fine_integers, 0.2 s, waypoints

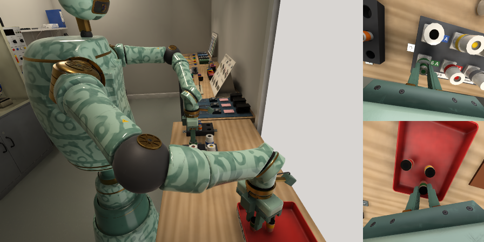R 468 -439 50, 0 0 -100, 29 -96 0, 20. L 396 2 66, 0 0 -100, -21 -98 0, 19. Base. Camera 234 -763 563, 13 88 -46, 98 -18 -6
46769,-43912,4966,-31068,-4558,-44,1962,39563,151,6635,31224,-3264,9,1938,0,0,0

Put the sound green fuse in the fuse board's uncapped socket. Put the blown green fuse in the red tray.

46721,-43889,5009,-31068,-4550,-39,3361,39607,133,6691,31221,-3272,2,3838,22,-5,-1
